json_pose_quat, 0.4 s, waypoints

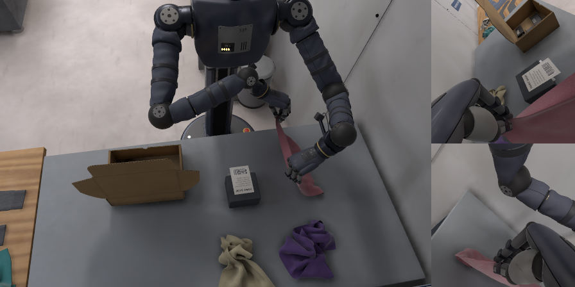R 353 144 229, 25 14 -96, 13 98 18, 0, tips 15 39 125, 21 52 126, 3 52 125, -13 47 122, -28 49 110. L 594 138 231, 12 -2 -99, -14 99 -3, 0, tips 14 -39 125, 21 -50 126, 3 -52 126, -13 -47 121, -28 -49 109. Base. Camera 987 -211 1196, -49 9 -87, 14 99 3
{"right": {"position": [0.353, 0.144, 0.229], "rotation": [0.118, 0.075, 0.987, 0.080], "gripper": 0.000, "thumb": [0.015, 0.039, 0.125], "index": [0.021, 0.052, 0.126], "middle": [0.003, 0.052, 0.125], "ring": [-0.013, 0.047, 0.122], "little": [-0.028, 0.049, 0.110]}, "left": {"position": [0.594, 0.138, 0.231], "rotation": [0.060, -0.071, 0.996, -0.012], "gripper": 0.000, "thumb": [0.014, -0.039, 0.125], "index": [0.021, -0.050, 0.126], "middle": [0.003, -0.052, 0.126], "ring": [-0.013, -0.047, 0.121], "little": [-0.028, -0.049, 0.109]}, "base": [0.000, 0.000, 0.000]}

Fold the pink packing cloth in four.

{"right": {"position": [0.357, 0.130, 0.290], "rotation": [0.169, 0.067, 0.980, 0.085], "thumb": [0.020, 0.077, 0.106], "index": [0.019, 0.030, 0.115], "middle": [0.005, 0.042, 0.120]}, "left": {"position": [0.599, 0.128, 0.291], "rotation": [0.102, -0.064, 0.992, -0.046], "thumb": [0.020, -0.075, 0.107], "index": [0.019, -0.030, 0.116], "middle": [0.005, -0.041, 0.120]}}
